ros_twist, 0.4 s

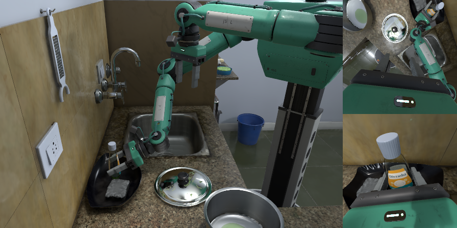R 754 -398 905, 80 -48 -38, -51 -86 0, 64. L 548 -208 1236, 1 0 -100, -7 -100 0, 59. Camera 1190 297 1518, -67 -60 -44, -67 74 1

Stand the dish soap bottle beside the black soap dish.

right_twist: {linear: {x: 0.001, y: 0.000, z: -0.007}, angular: {x: 0.00, y: 0.00, z: 0.00}}
right_gripper: {position: 0.054}
left_twist: {linear: {x: -0.001, y: 0.000, z: 0.000}, angular: {x: 0.00, y: 0.00, z: 0.00}}
left_gripper: {position: 0.059}
